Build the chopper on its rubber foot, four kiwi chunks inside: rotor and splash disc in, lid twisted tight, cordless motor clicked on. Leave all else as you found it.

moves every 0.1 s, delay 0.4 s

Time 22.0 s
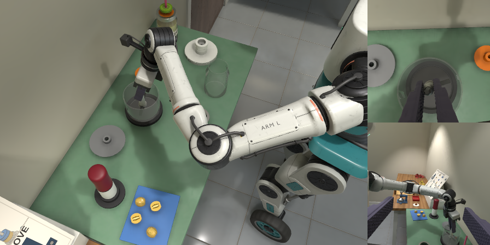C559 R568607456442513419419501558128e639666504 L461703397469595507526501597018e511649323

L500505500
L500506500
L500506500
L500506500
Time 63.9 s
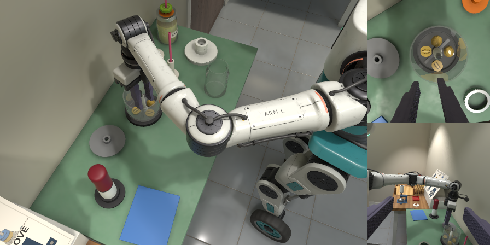C559 R568607456442512419419501558128e639666504 L467692380498600497562503578033e510632317

L468505486504484508500e503497493
L467508491505485508500e500499499
L471509495504487507500
L479512499503490506500
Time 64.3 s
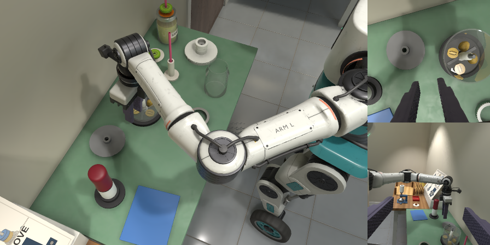C559 R568607456442512419419501558128e639666504 L457691369485599503542503591033e514632308

L488511500502493505500
L495505500
hold
hold
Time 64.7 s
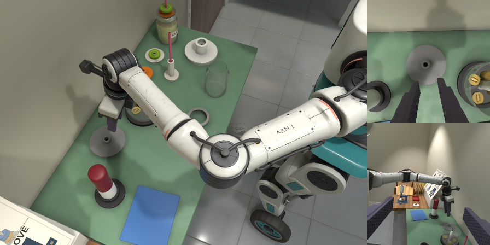C559 R568607456442513419419501558128e639666504 L444695365475597505522501598033e514633308

L500500500
L498506500500500500513
L496517501
L493527502
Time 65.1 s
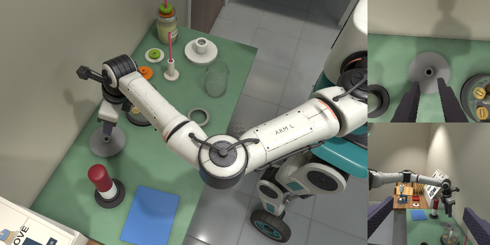C559 R568607456442513419419501558128e639666504 L442697365471596505517500598033e514633308

L491534502
L490535502
L490533502
L492528502501500501500
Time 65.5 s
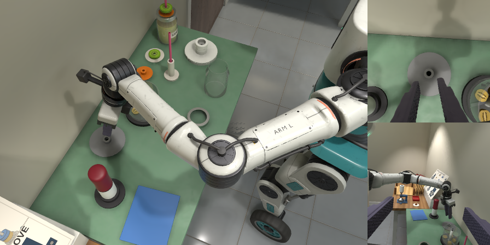C559 R568607456442513419419501558128e639666504 L440703365471596505517500598033e513635310

L494521501
L496512501
hold
L500500500
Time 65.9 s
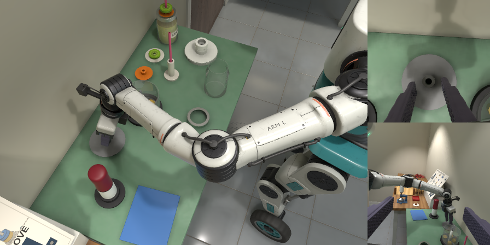C559 R568607456442513419419501558128e639666504 L436718366471596505517500598046e512641315

hold
hold
L500500500500500500460
L500500500500500500460
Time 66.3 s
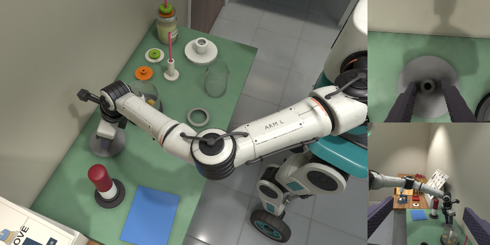C559 R568607456442513419419501558128e639666504 L435721367471595506517499598046e512642316

L500500500500500500460
L500500500500500500460
L500500500500500500475
hold
L500495500
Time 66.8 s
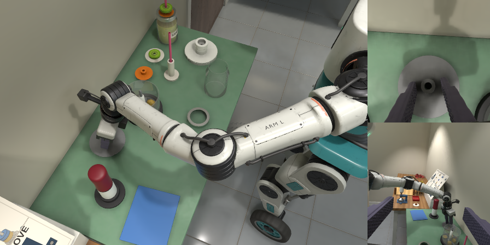C559 R568607456442513419419501558128e639666504 L435721367471595506517499598026e512642316

L500485500
L500472501500502500500
L502461503500503499500
L506455507500503499500
L510453510500504500500
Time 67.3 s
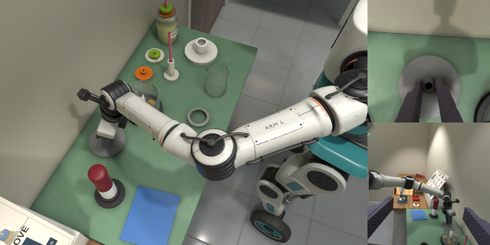C559 R568607456442513419419501558128e639666504 L435718367471595506517499598025e512641315

L515456516500504500500
L521462523500504499500
L526472529499504499500
L531483534499504500500e497491507
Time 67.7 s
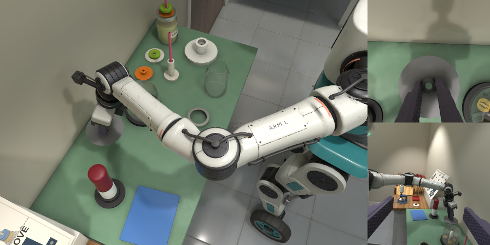C559 R568607456442512419419501558128e639666504 L438699369471595507523499597025e512635313

L533494536500504500500e497494508
L533503535500504499500e497501510
L529508531500504499500
L522509524
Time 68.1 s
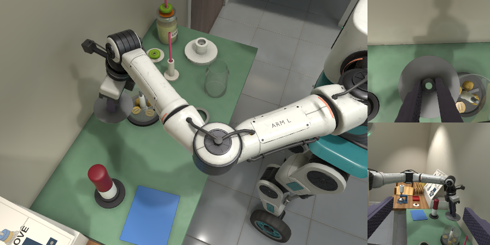C559 R568607456442512419419501558128e639666504 L449686381471595508528500596025e511631314

L514507515501502500500
L506504507
hold
L500500500500500499500
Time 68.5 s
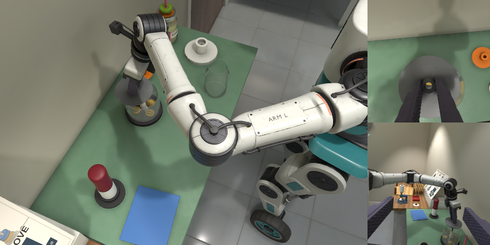C559 R568607456442513419419501558128e639666504 L461689395472596510533500594025e509632319

hold
hold
L500501500
L501503500500500501500
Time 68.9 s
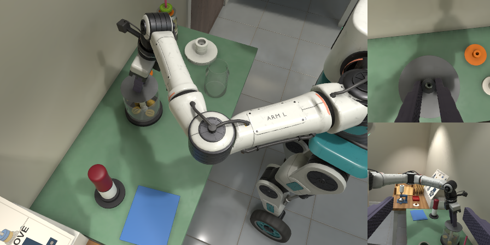C559 R568607456442513419419501558128e639666504 L463690396473596511534499594025e509632320

L501505500
L500505499
L500506499
L500506500
L500506500
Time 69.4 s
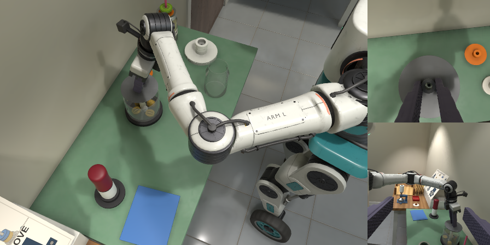C559 R568607456442513419419501558128e639666504 L463691396472595511534500594025e509633320

L500506500
L500506500
L500505500
L500505500
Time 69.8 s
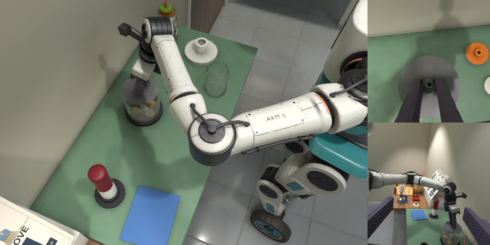C559 R568607456442513419419501558128e639666504 L463693396472595511534500594025e509633319

L500506500
L500506500
L500506500
L500505500
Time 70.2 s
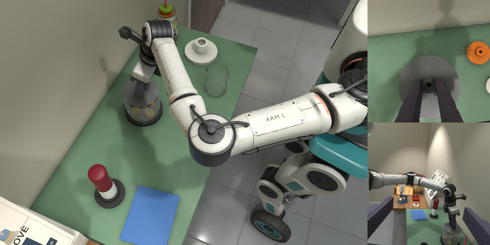C559 R568607456442513419419501558128e639666504 L463696396472595510534500594025e510634319

L500504500
hold
hold
L500501500500500500535
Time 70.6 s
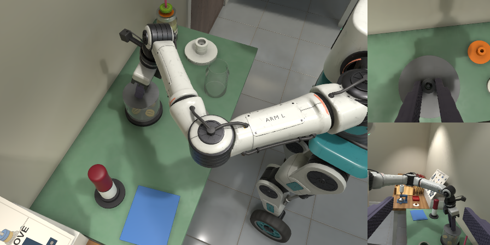C559 R568607456442513419419501558128e639666504 L463698396472595510534500594025e510635319

hold
hold
hold
hold
hold
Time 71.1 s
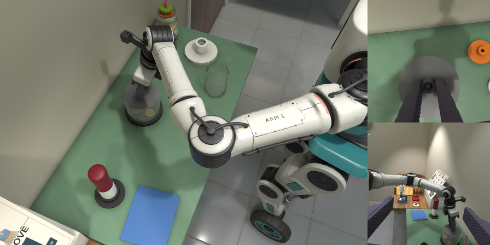C559 R568607456442512419419501558128e639666504 L463699396472595511534500594025e510635319

hold
L503493500500501500500
L509483500499502499500
L520478506498505498500
L532481515498508497500
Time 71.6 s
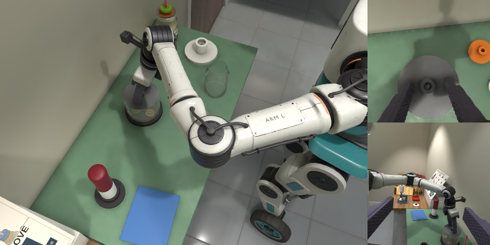C559 R568607456442513419419501558128e639666504 L463699396472595511534500594060e510635319

L539485524497510496500
L542489530496511496500
L541492534496512496500
L539494537497512495500e495495536
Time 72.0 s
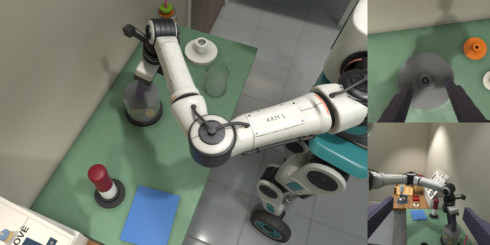C559 R568607456442513419419501558128e639666504 L469692398474596511539500592060e509633320

L536495539497512495500e497495539
L533496541497512496500e499496546
L531498544496512496500e502496548
L528499545496512496500
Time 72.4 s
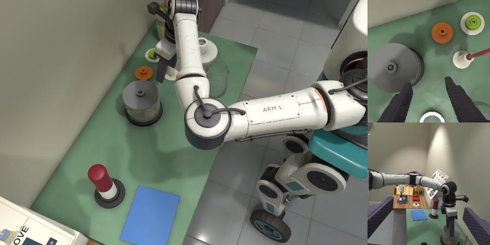C559 R568607456442513419419501558128e639666504 L487687412481598509555502584060e507631333

L525499547497511496500
L523501547497511496500
L519504548498512496500
L515507548498512496500
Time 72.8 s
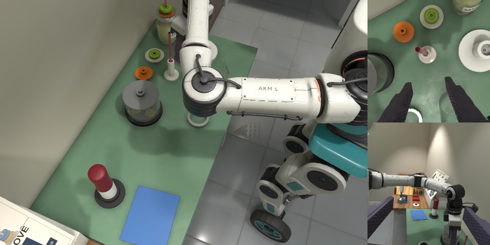C559 R568607456442513419419501558128e639666504 L501686430489599506569503572060e508629354

L511510541498510497500
L506513532499508498500
L502511519500505499500
L499506507
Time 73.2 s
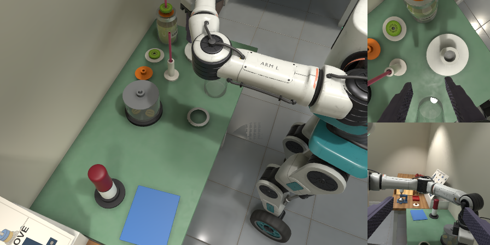C559 R568607456442513419419501558128e639666504 L511687451497600502581501559060e516629378

hold
L499500500500500500500
hold
hold
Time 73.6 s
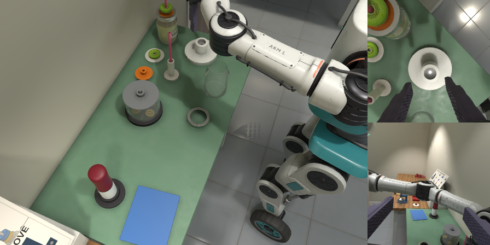C559 R568607456442513419419501558128e639666504 L514691462500600499586500550060e523630388

L499502500501500500515
L500511499
L502522499
L502532500
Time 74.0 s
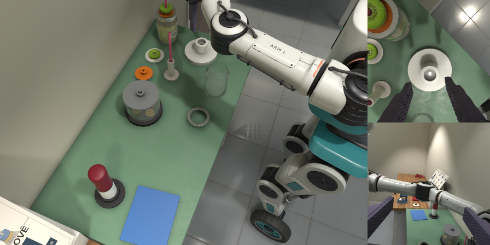C559 R568607456442512419419501558128e639666504 L513692463500600499587500550060e523630389

L502537501
L502536501
L501532500
L499524500
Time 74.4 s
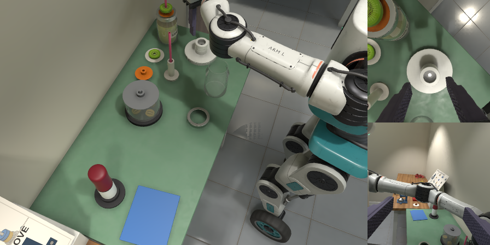C559 R568607456442513419419501558128e639666504 L514698462500600500587500550075e523634388

L500517500
L500509500
hold
hold
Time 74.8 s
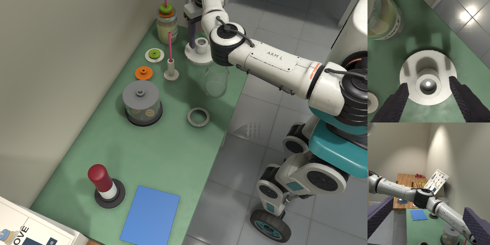C559 R568607456442513419419501558128e639666504 L514713462501600500586500550075e524641388

hold
L500499500500500501460
L500499500500500501460
L500500500500500500460
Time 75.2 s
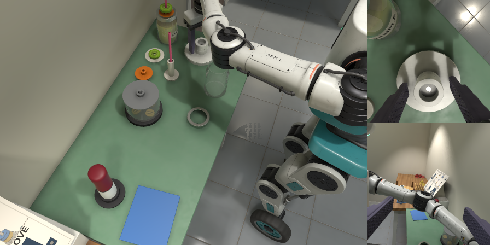C559 R568607456442513419419501558128e639666504 L514716462500600500587500550075e525642388

hold
hold
L500500500500500500460
L500500500500500500490
L500500500500500500490
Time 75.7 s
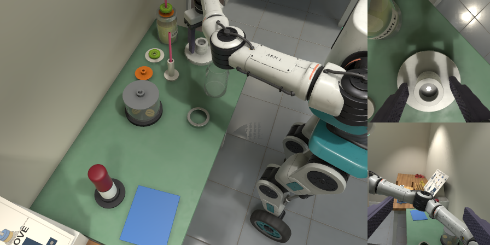C559 R568607456442513419419501558128e639666504 L514716462500600500586500550065e525642388

L500494500500499500490
L500484500500498500500
L501470498500495500500
L502459494500491500500
L503453489500488500500
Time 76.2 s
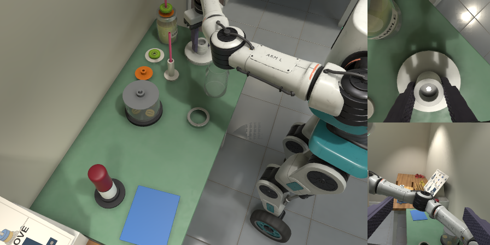C559 R568607456442513419419501558128e639666504 L514716462500600500586500551047e524642388

L504452483500486500500
L505454476500486499500
L504457469500486499500
L502462464499486499500
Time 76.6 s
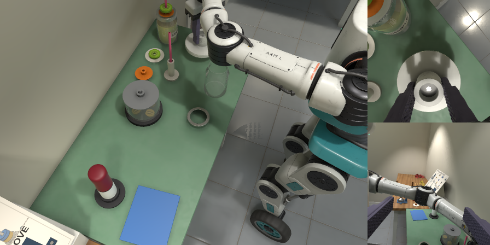C559 R568607456442512419419501558128e639666504 L515699460499600501579500561047e521634385

L500467459499486499500
L496472456499486499500e486483460
L492476453499486499500e488481456
L487482452499486499500e491480453
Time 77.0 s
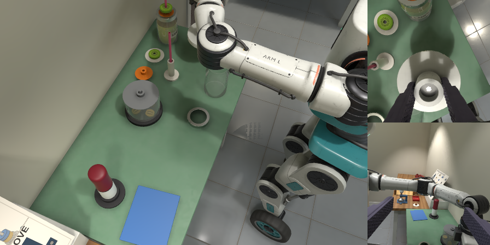C559 R568607456442512419419501558128e639666504 L516681447499600502565499576047e513626372

L481488453499486499500e494486453
L474493455499486499500e497493456
L469499457499486500500e498502461
L464503462499486500500e500504465
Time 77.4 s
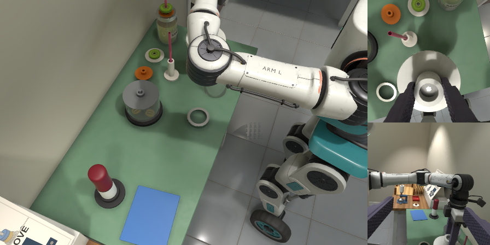C559 R568607456442512419419501558128e639666504 L514671430499600502549499587047e509621359

L460507467500486500500
L456511473500486500500
L454514478500486500500
L455518483499486501500
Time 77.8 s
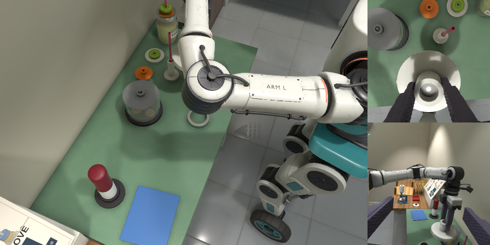C559 R568607456442512419419500558128e640666504 L500669409500600501527499596047e507618335

L457522487499486501500
L464523492500488501500
L475523496500491501500
L487517500500494501500
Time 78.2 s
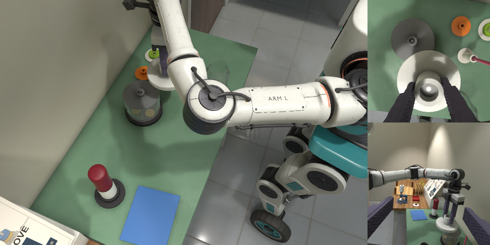C559 R568607456442513419419501558128e639666504 L481675399500600501506499600047e507621330

L495508501
hold
L501500500
hold
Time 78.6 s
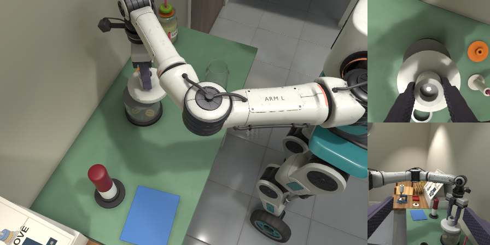C559 R568607456442513419419501558128e639666504 L469685396500600500491500600047e507625332

L497500500
L491501499
L488504499
L488508499
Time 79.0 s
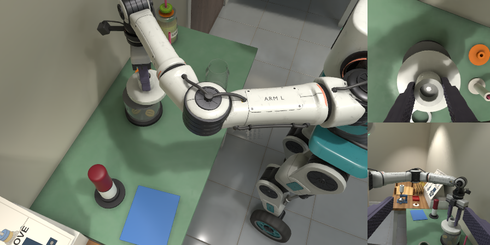C559 R568607456442513419419501558128e639666504 L469685397500600501491499600047e507625332

L491510500
L495510500
L498506500
hold
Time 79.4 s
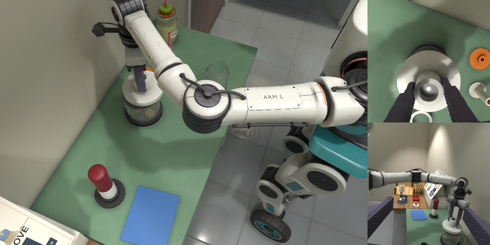C559 R568607456442513419419501558128e639666504 L464687396500600501491499600047e507626334

L500500500
hold
hold
L500501500
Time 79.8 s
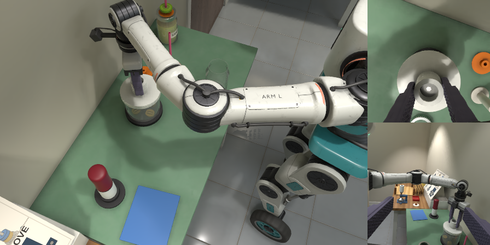C559 R568607456442513419419501558128e639666504 L463690396500600501491499600047e507627335

L500503500500501499500
L500504500
L500505500
L500505500
L500505500
L500505500
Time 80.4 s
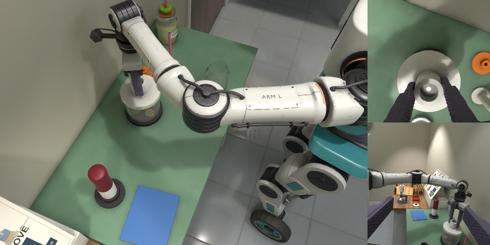C559 R568607456442513419419501558128e639666504 L463691396501600501492500600047e507628335

L500505500
hold
hold
hold
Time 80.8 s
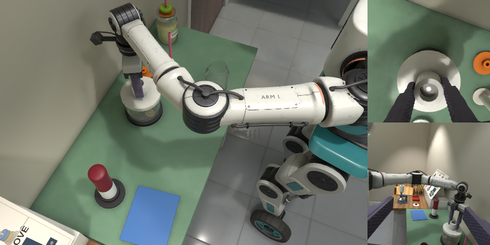C559 R568607456442513419419501558128e639666504 L463694396501600501492499600047e507629335

L500504500501504500500
L500506500501511500500
L500509500500522500500
L500510500501534500500
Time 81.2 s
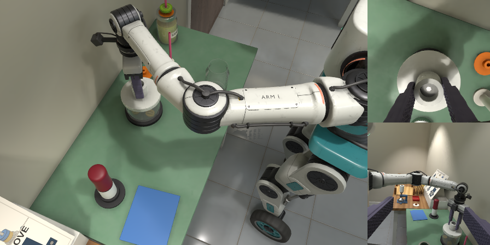C559 R568607456442512419419501558128e639666504 L463694396500600500492500600047e507629335

L500511500501541500500
L500511500501545500500
L500512500501547499500
L500512500501547499500
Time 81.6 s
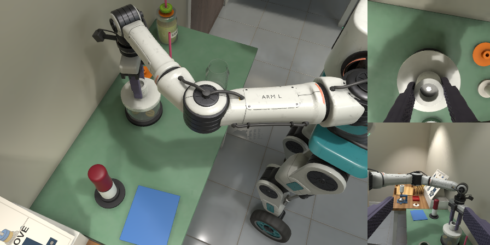C559 R569607456442512419419500558128e639666504 L463694396500600500522500597047e507629335

L501511500501547499500
L500511499500548499500
L500511499500547499500
L501511499500544499500
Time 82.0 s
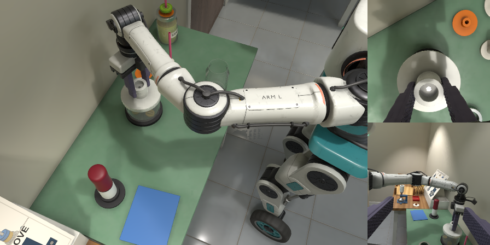C559 R569607456442512419419500558128e639666504 L463695396500600500578500562047e507629335

L500512499500540499500
L500512499500534499500
L501512499500525500500
L500512499500513500500
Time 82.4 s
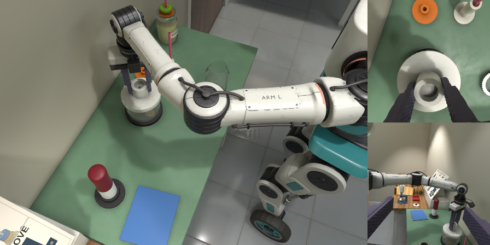C559 R569607456442512419419500558128e639666504 L463695396500600501600500499047e507630335

hold
hold
L500509499499503499531
L500507499
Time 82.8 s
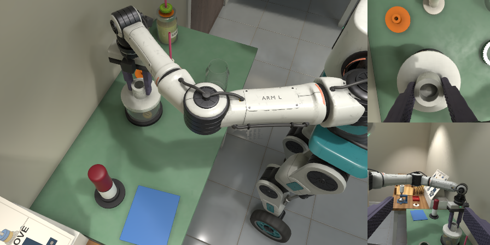C559 R569607456442512419419500558128e639666504 L463695396500600501594501467047e507630335

L501506499
hold
hold
L500497500
L500487500
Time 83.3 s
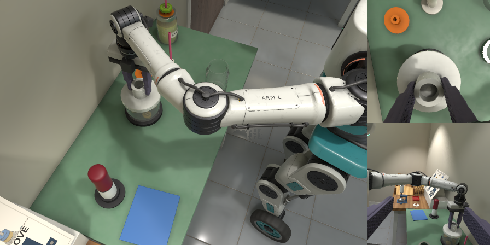C559 R568607456442512419419500558128e639666504 L463695396500600501594500465053e507630335

L500478500501500500500
L500478498501497501500
L498483495501493501500
L496487490502488501500
